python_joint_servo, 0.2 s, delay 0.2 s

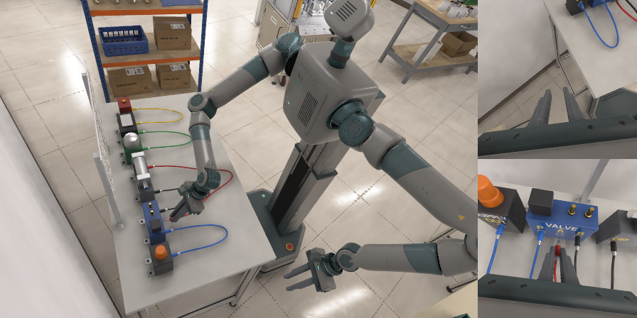R joints 58 3 -91 82 -152 80 86, 641 101 54, 50 0 -86, 0 -100 0, 13. L joints 35 103 -91 131 -165 22 64, 333 505 130, 47 -13 -87, -25 -97 0, 30. Torso joints 898. Base. Camera 771 657 1153, -35 -54 -76, -91 37 16
right.servo_j([1.006, 0.047, -1.588, 1.438, -2.661, 1.400, 1.500])
right.gripper.move(0.013)
left.servo_j([0.604, 1.797, -1.581, 2.287, -2.878, 0.376, 1.111])
left.gripper.move(0.030)
torso.move(0.898)
base.move(0.000, 0.000, 0.000)

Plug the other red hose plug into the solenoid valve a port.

right.servo_j([1.017, 0.038, -1.579, 1.375, -2.659, 1.354, 1.469])
right.gripper.move(0.006)
left.servo_j([0.605, 1.797, -1.582, 2.287, -2.879, 0.376, 1.112])
